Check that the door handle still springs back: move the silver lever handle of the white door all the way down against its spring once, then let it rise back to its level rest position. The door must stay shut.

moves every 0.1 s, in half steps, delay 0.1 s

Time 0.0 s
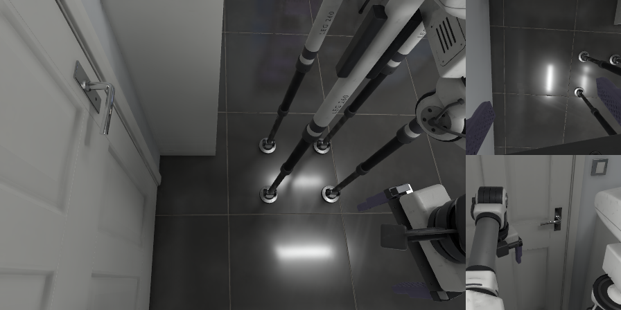C568 R563619264489599500470497595110e654592255

hold
R487502509498502504500
R465504523498506510500
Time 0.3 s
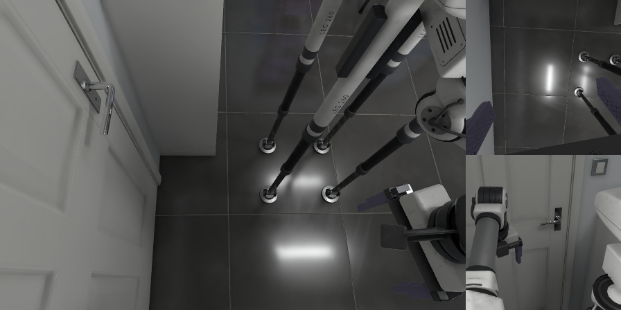C568 R563619264488599500471497596110e654592255

R437506540496508517500
R413508553496510522500
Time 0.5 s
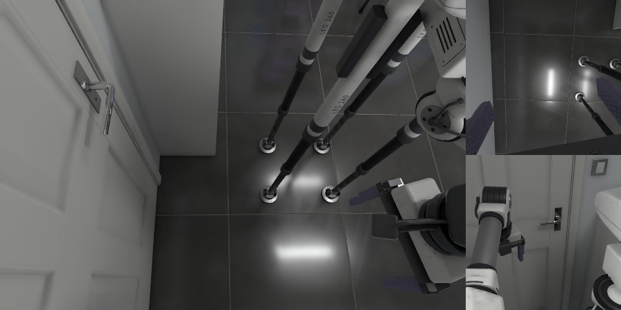C568 R557619268483599499474496596110e651591253

R401510561494512524500e436502476
R398512566494514524500e416522465
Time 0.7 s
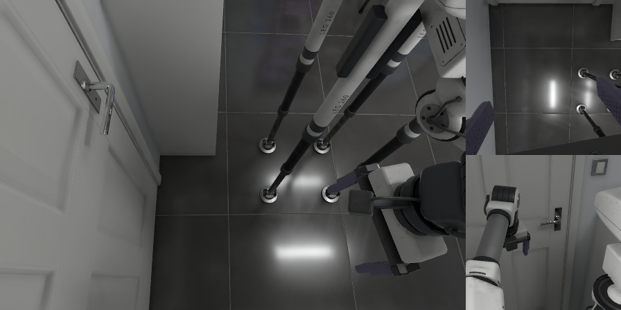C568 R547620274475597498478496597110e645591251

R398512566494512524500e411520469
R397512565496510522478e413504481
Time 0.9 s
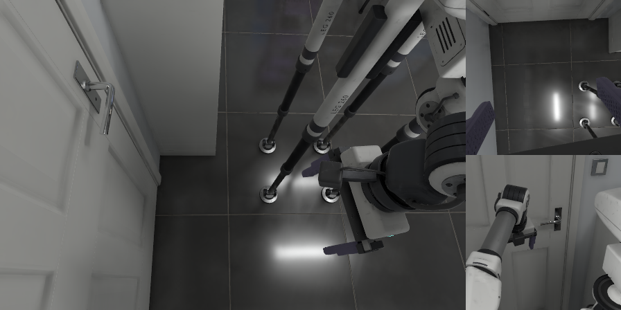C568 R539621279469595498482497598110e640592249

R398512563496510522500e406510484
R400512565496510520470e397516487
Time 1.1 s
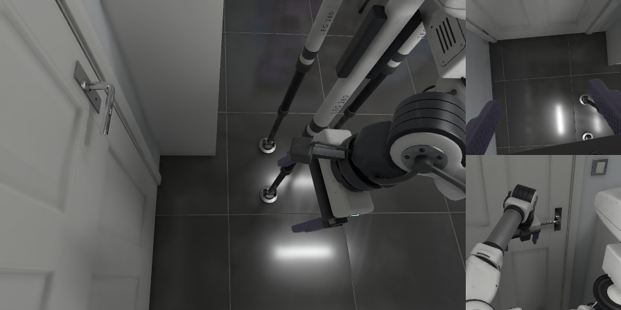C568 R527623287460592497486497599088e626593246

R398514563497508518500e398508497
R398512563496508517470e399500507
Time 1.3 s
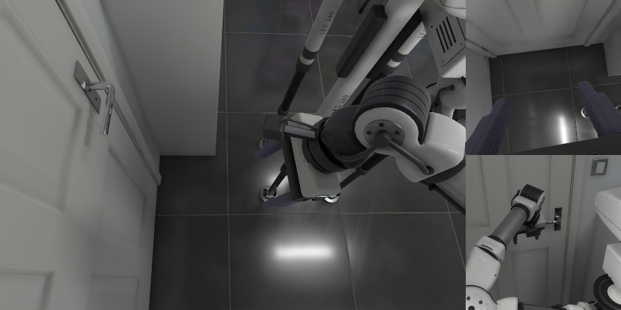C568 R516624293455589498490497599066e615594246

R400512565498506515500e397504511
R400514562496506514470e398502518
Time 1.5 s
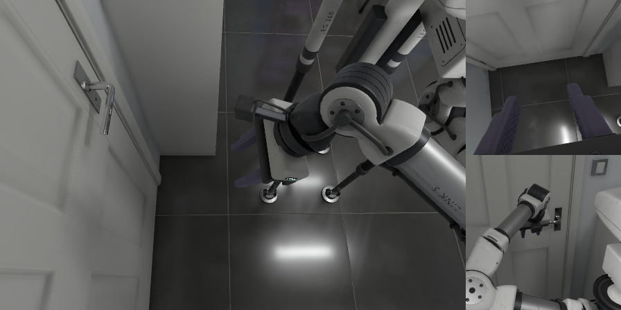C568 R506625300450587498492498600044e605594247

R400516559498506513500e393518520
R400516562496506511470e389528526
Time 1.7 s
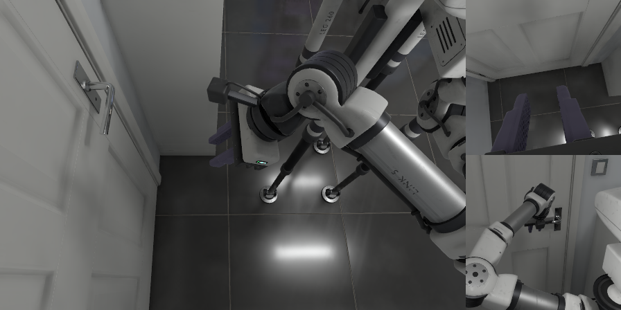C568 R499626304448585498494499600023e600594248

R400518562498504510500e393524533
R399518560499502508500
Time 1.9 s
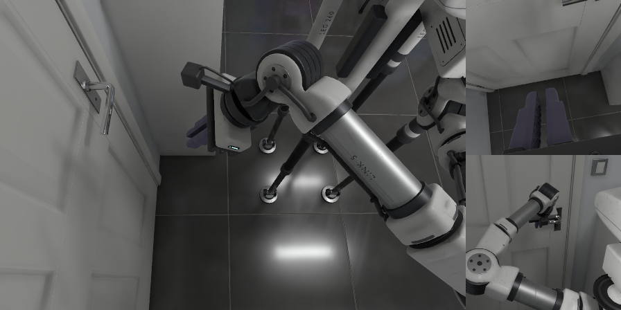C568 R486628312444583498496499600000e583598252

R400518559498502507500
R402520558498502507500
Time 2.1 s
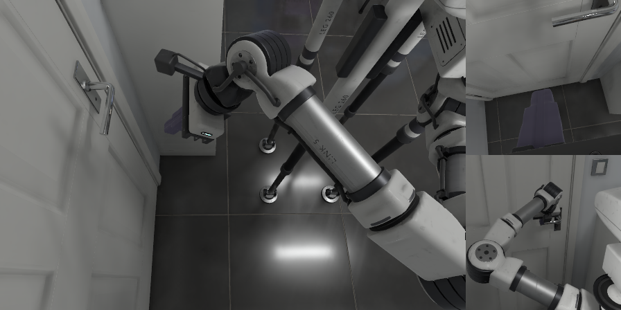C568 R476630319443582499497499600000e574598257

R402522558
R400522556
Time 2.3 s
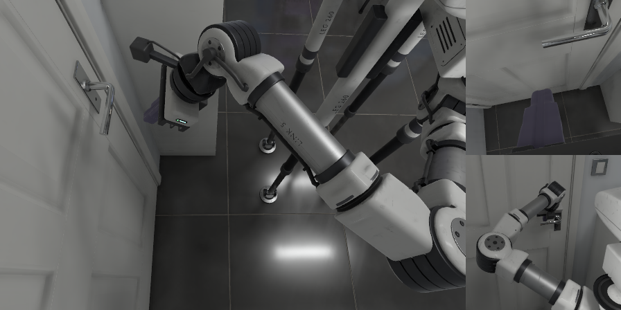C568 R466632324441581499498500600000e565599263

R412520549
R431516537499500501500
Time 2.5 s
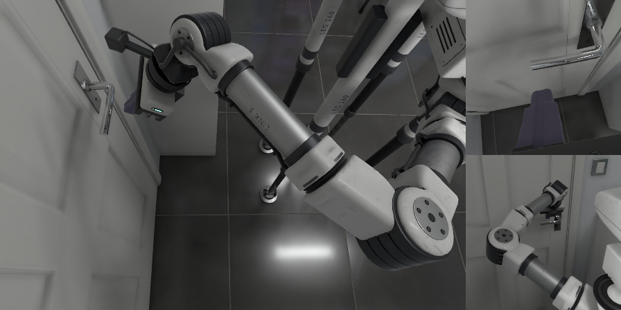C568 R459634329441581499498500600000e561599266

R458510522
hold
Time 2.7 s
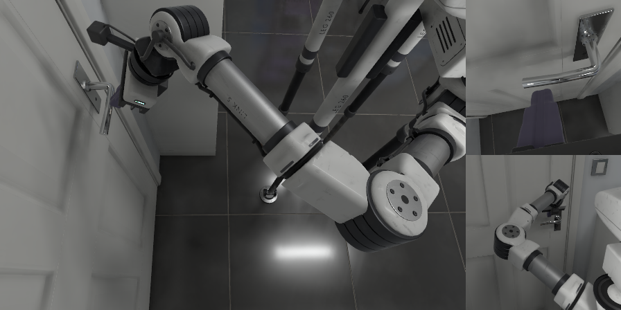C568 R452635333441581499498500600000e553601273

R496500501
hold
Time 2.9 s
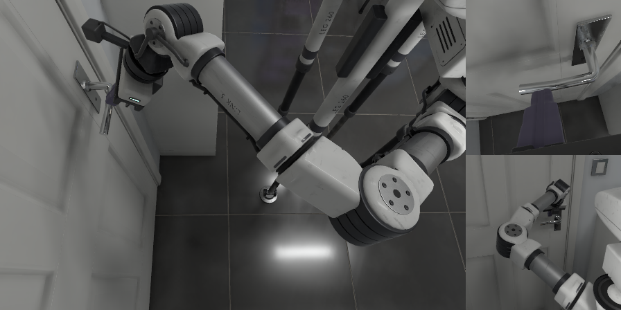C568 R451635333441581499498500600000e553601274

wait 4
R500500497
hold
